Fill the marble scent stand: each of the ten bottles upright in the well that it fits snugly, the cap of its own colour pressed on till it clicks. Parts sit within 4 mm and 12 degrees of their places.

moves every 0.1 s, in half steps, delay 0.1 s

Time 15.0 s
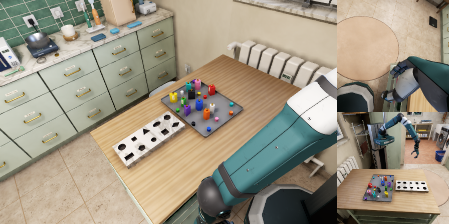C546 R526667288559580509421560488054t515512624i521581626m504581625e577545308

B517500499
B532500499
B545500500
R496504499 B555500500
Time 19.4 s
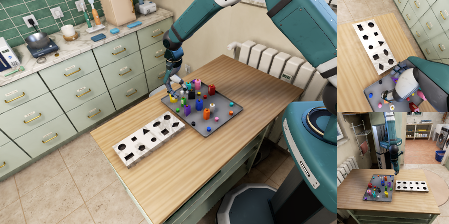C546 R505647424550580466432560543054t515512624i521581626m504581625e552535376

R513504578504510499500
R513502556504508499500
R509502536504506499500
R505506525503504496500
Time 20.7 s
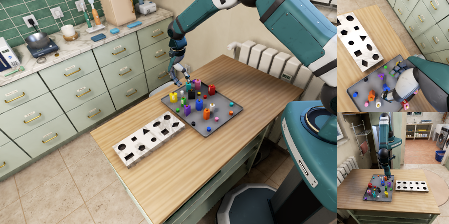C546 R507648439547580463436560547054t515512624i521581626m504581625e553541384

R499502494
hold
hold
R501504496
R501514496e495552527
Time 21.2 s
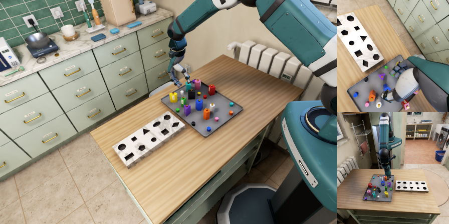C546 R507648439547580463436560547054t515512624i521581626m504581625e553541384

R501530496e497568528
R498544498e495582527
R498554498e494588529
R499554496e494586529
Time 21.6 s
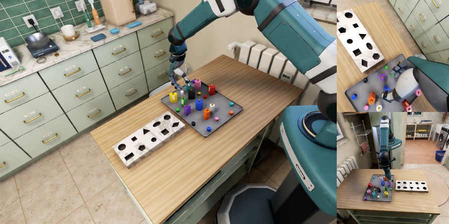C546 R507658439547580463436560547054t515512624i521581626m504581625e553549384

R501546496e495582527
R501540496e497578526
R501542496e497580526
R499544496e495580526
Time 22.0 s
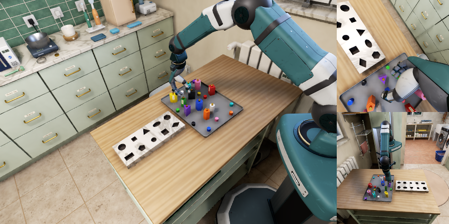C546 R507666439547580463436560547054t515512624i521581626m504581625e553558384

R499542496e495578526
R501542496e495578526
R501538496e497576524
R501528496e498570522
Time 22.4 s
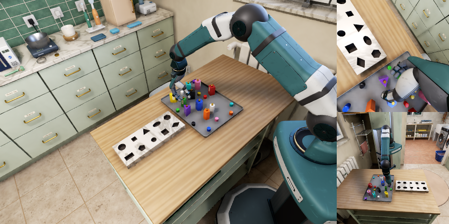C546 R507674439547580463436560547054t515512624i521581626m504581625e553567384

hold
hold
hold
hold
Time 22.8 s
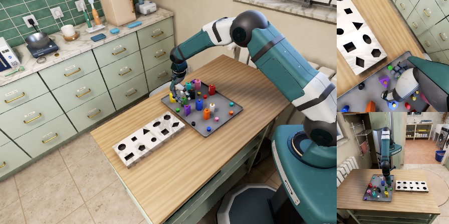C546 R507675439547580463436560547054t515512624i521581626m504581625e553569384

hold
R501514496t500505500i500495499m500495500
R501528494
R504538493503502496500
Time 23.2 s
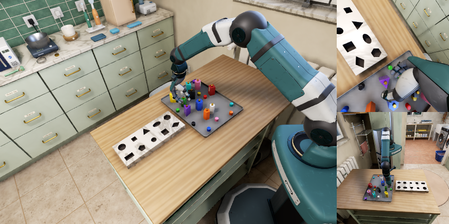C546 R507678439547580463436560547047t515516624i521578625m504578625e553570385

R504542493t500510499i500495500
R503540495t500500501i500500501
R501534496504500499500t501510498i500493499m500496499
R501524496t500497500i500501500m500499500
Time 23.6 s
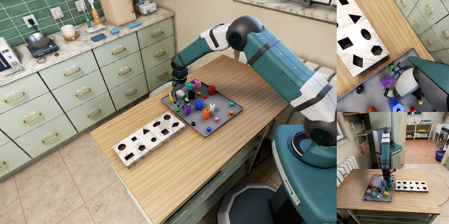C546 R508686438547580462436560548039t515521624i521574625m504576625e552573386

R499514496
Rt499494501
hold
R501502496
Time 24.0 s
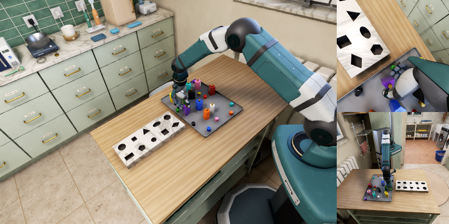C546 R508688438547580462436560548043t515517625i521575625m504575625e551574387

hold
Rt500506500i500496500m500496500
hold
Rt500506500i500496500m500495500
Rt501500500i500496500m500496500
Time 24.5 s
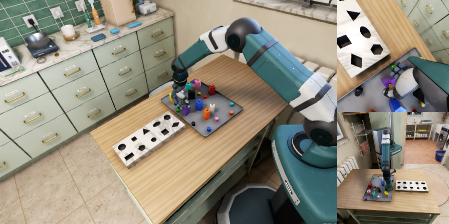C546 R508687438547580462436560548035t515522625i521572625m504571625e551574387

Rt500499500i500496500m500496500
Ri500496500m500495500
Ri500495500m500495500
Ri500495500m500495500
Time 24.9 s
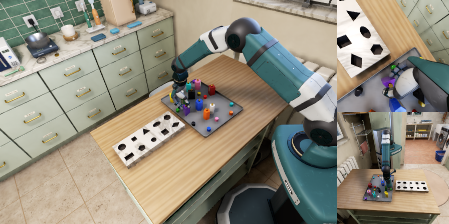C546 R508688438547580462436560548031t515520625i521567625m504566625e551574387

Ri500495500m500495500
Ri500495500m500495500
Ri500494500m500495500
Ri500494500m500494500
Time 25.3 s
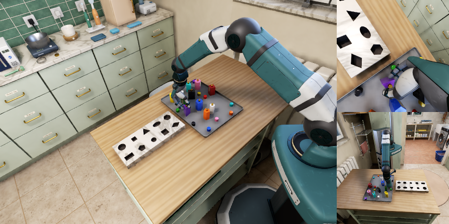C546 R508688438547580462436560548028t515518625i521562626m504561626e551574387

Ri500493499m500494499
Ri500492499m500493499
Ri500492499m500493499
Ri499492499m500493499
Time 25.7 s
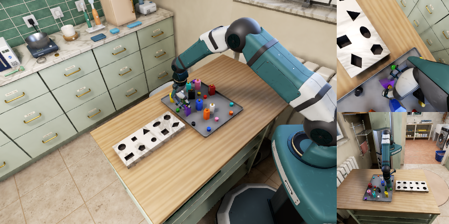C546 R508688438547580462436560548025t515517625i522558626m504556626e551574387

Rt501507499i499496499m500498499
Rt501510499i499496498
hold
hold
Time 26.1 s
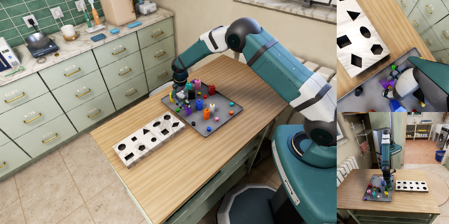C546 R508687438547580462436560548024t515517625i521557626m503556626e551574387

R500500498m501498499
R498494498
R497484495
R492472490
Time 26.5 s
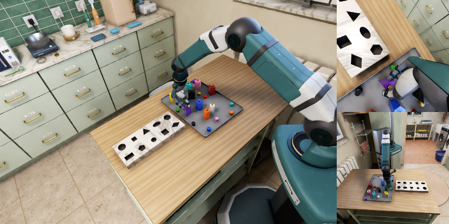C546 R508686438547580462436560548024t515518625i522558626m504557626e552573386

R477460481503498496500
R457456471503496496500
R429460457504498499500
R409468445506504501500
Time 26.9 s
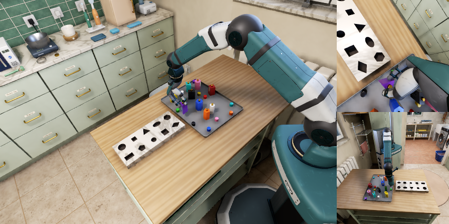C546 R499677433547581463435559547024t515518625i522558626m504557626e549570382

R396480437506510501500
R393492434506514501500
R393500434505516503500
R397504435505516503500
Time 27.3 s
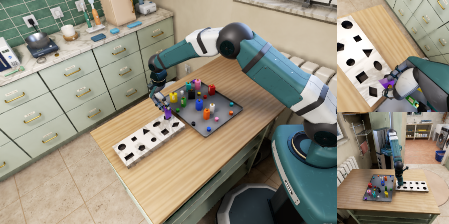C546 R477674421541582461437557554024t515518625i522558626m504557626e540575375

R408504439505512503500
R421506448506508501500
R435508457506504501500
R450512464
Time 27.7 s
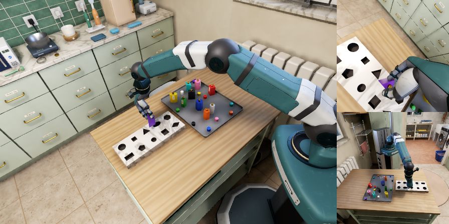C546 R460675411536584459439555558024t515518625i522558626m504557626e532583371

R467512471
R480512478
R491508486
hold
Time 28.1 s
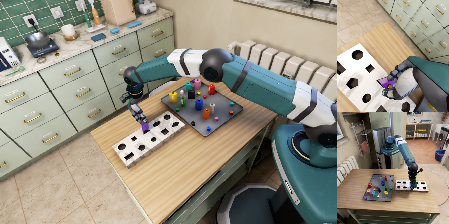C546 R455677409536584459439554558024t515518625i522558626m504557626e530588369

R500502492
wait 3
R500502490
R500502488
hold
hold
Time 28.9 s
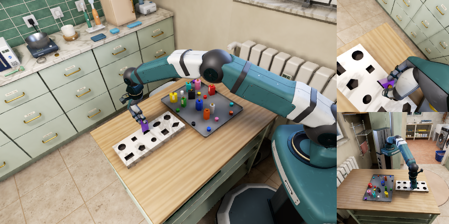C546 R455678408536584459439554558024t515518625i522558626m504557626e530588369

hold
R502504488506498499500
R507506485508498502500
hold
R502506490
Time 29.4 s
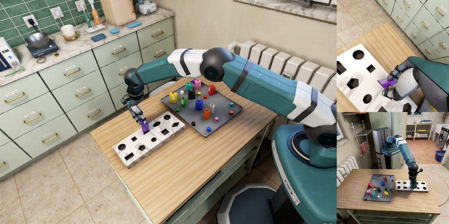C546 R456678407535585460437553558024t515518625i522558626m504557626e531585369

R498514491
R498518489
R498518489
R498520489
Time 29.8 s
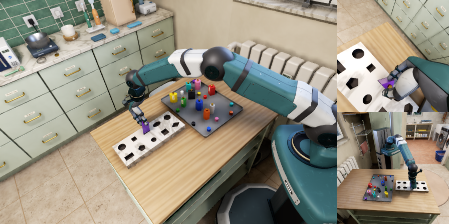C546 R456680407535585460437553558024t515518625i522558626m504557626e530586369

R498522489
R498522489
R498518489
R498512489
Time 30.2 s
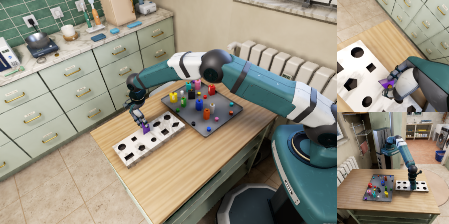C546 R456685407535585460437553558024t515518625i522558626m504557626e529589369

R498508489
hold
hold
R500500490t500506499i499496499m500498499
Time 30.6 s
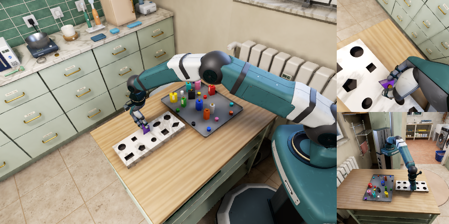C546 R456686407535585460437552558024t515518625i522558626m504557626e529589369

Rt500502500i500499500m500499500
R500500492t500499500i500501500m500501500
R498496491t500496500i500503500m500503500
R499486494t500495500i500505500m500505500
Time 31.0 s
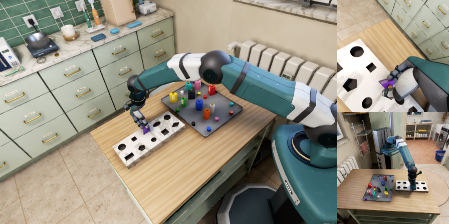C546 R456685407535585460437553558026t515517625i522559627m504558627e529589369

R505472497506504499500t500491499i500519498m500521499
R516464509509514508500t500498500i500515499m500516499
R528462522513526517500t500504500i499509499m500510499
R535472527515536525500t500508500
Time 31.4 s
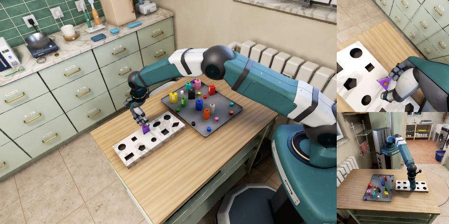C546 R458679410528587460439548563049t515511625i522575625m504575626e534578369

R534486525517540530500
R531496520516538532500t500504500
R527500518513534527500
R517506507509524516500t500501500
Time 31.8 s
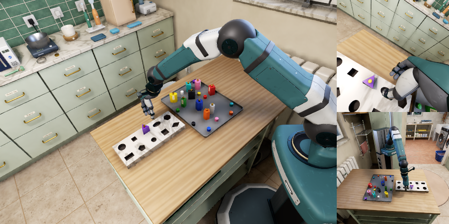C546 R466676419497593464449529581041t515518625i521575625m504575626e544565370

R505508497507514507500
R493506486
R487504481504504499500
hold
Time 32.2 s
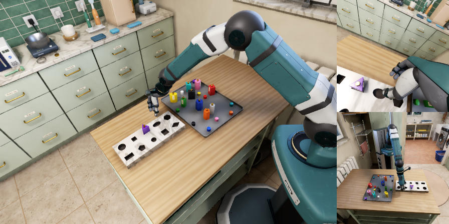C546 R469677423488594467454524586041t515519625i521575625m504575626e546564371

hold
hold
Rt500497500i500504501m500495498
Rt500487501i498514502m501482487
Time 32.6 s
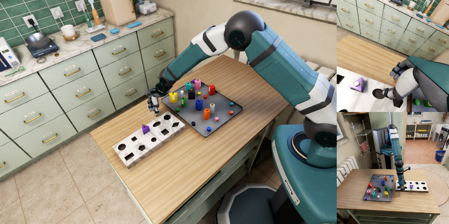C546 R469678423488594467454524586041t515519625i521576626m504574625e546564371

Rt500477500i496522500m502470467
R485500475t500474498i495523498m502476458
Rt500480497i496517496m502488465
Rt500489498m501498481
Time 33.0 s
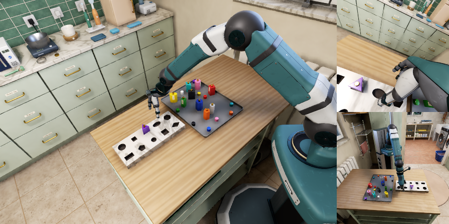C546 R469677423488594467454524586066t515492624i516603625m506544582e546564371

hold
hold
Rm500500499
R486502477t500506501i500495500
R491500484503504496500t500512501i500489500
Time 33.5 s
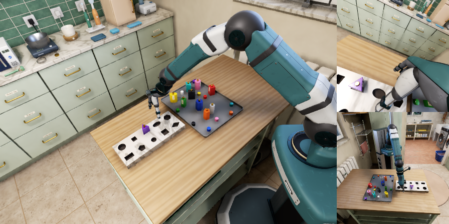C546 R469677423488594467454524586069t515488623i515601625m506544575e546564371

R499498496502506498500t500515501
R512496513504512501500t500513500i500495498
R525498527505518505500t500513500i500492499
R540500547506528509500t500513500i500488500
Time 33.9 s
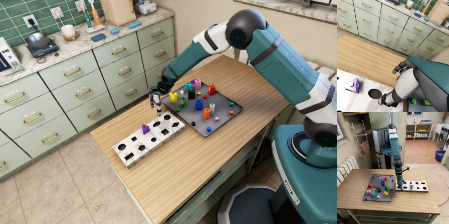C546 R473677429485593468459524588047t515504624i515590625m506544574e549563373

R551500561507534514500t500506500i500493500
R561500573511538518500t501517498i501483498m500500497
R566500578512540521500t500503500i500497500m499500500
R568502581514542523500i500498500m500500501
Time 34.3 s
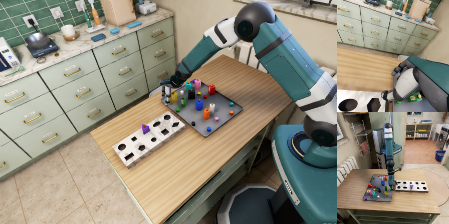C546 R487676446467592478478516596024t516519624i516574624m506544573e557561380

R565504582515542525500i499505501
R564506580515540525500
R562508577514536521500
R554508568513530517500
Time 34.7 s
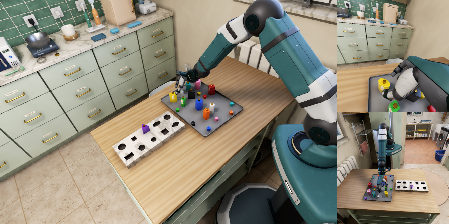C546 R503677466446584498504505600029t515516624i515577625m506544575e564563387

R544506558509524514500
R532506545508518510500
R524508535507514505500
R512510521504510501500
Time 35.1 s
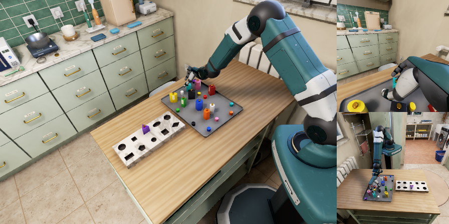C546 R515678481439578512520500598029t515516624i515577625m506544575e568567393

R502508511
R494504499500504498500
hold
hold
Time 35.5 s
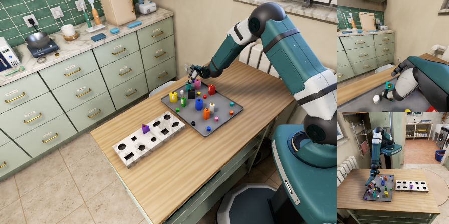C546 R517679484439578513522500598029t515516624i515577625m506544575e569568394

hold
R484516491t500506500i500495500
R482528490
R482536490t500506500i500495500
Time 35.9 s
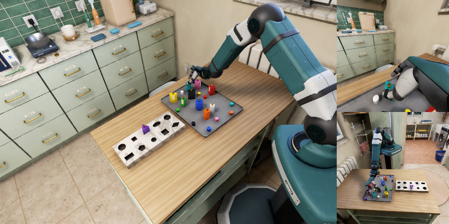C546 R517682484439578513522500598024t515520624i515574625m506544575e568570395

R484532489t500504500i500495500
R486526487t500504500i500495500
R484516489t500504500i500495500
R484508489t500504500i500495500
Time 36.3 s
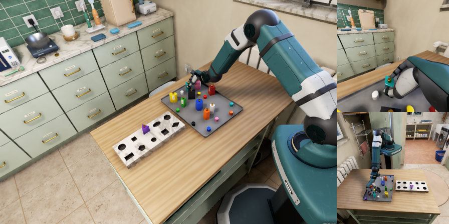C546 R517687484439578513522500598016t515525624i515568625m506544575e567574397

Rt500504500i500495500
Rt500504500i501494500
Rt499500500i500499500
Rt500504499i501496499m500500499
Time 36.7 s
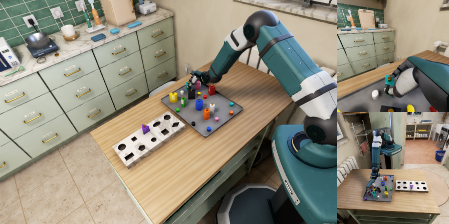C546 R517687484439578513522500598012t515527625i515565626m506544575e567574397

R484502491501500496500t500505498i500495498m500500497
R484502491500494490500t501507498i501493498
R482504490498488481500m500500497
R482502490496484477500t500506499m500500497
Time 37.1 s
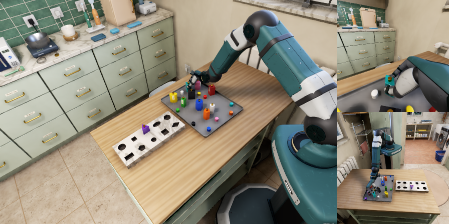C546 R517687484444582510517500599011t516527624i516564625m507544572e567574397

R482502490497482475500m500500497
R479502492499480475500m500500497
R479502492499480475500
R480502490499478475500i500495499m500500498
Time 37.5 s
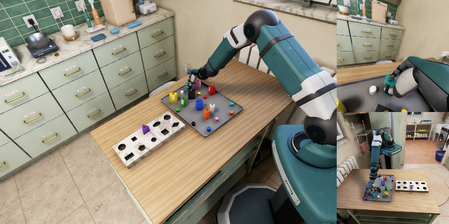C546 R517687484458591501503500600011t516527624i516564625m507544568e567573397

R480500490501476474500
R480502490503476474500
R480502490505476476500
R480502488505474476500
